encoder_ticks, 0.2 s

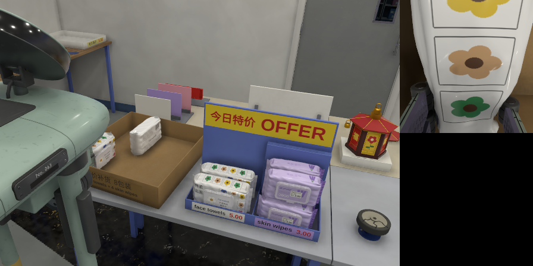R joints -94 101 82 126 -105 -93 -29, 545 189 831, -5 1 -100, -8 -100 0, 43. Torso joints 576. Base. Camera -355 -568 1570, 84 26 -48, 31 -95 3
980,3195,2978,3482,856,991,1721,43,576,0,0,2048

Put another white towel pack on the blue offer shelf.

972,3192,2968,3485,852,994,1723,36,576,0,0,2048
